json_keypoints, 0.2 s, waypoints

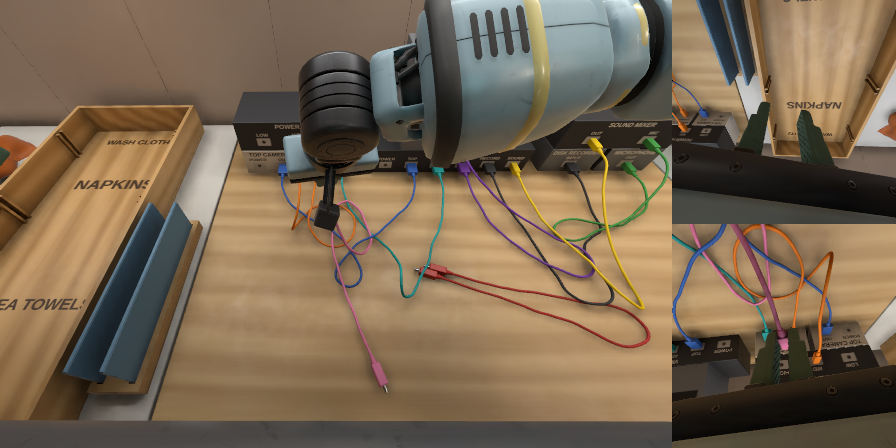R 547 16 108, 49 8 -87, -18 98 -1, 11. L 460 390 233, 25 -7 -96, 25 97 0, 32. Base. Head 0 53. Camera 210 0 432, 60 0 -80, 0 -100 0
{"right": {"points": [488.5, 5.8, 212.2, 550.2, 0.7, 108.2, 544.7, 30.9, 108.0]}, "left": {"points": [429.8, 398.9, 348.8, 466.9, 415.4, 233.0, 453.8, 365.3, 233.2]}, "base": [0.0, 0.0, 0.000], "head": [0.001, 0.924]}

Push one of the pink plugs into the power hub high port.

{"right": {"points": [517.7, 14.6, 212.2, 577.7, 5.8, 108.2, 577.1, 25.8, 108.1]}, "left": {"points": [430.2, 399.4, 348.9, 467.5, 415.7, 233.1, 454.3, 365.7, 233.3]}, "base": [-0.2, 0.0, 0.000], "head": [0.001, 0.922]}
